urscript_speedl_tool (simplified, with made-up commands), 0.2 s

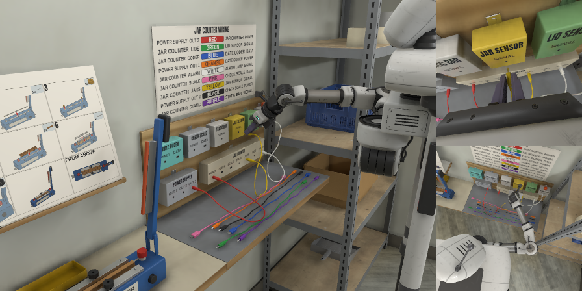R 119 418 1435, -55 73 41, 60 0 80, 11. Base. Camera 654, 0 32 95, 100 1 0

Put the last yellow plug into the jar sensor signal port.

speedl(in_tool([0.000, 0.000, 0.000, 0.00, 0.00, 0.00]), a=5)
rq_move(255)
set_base([0.000, 0.000, 0.00])
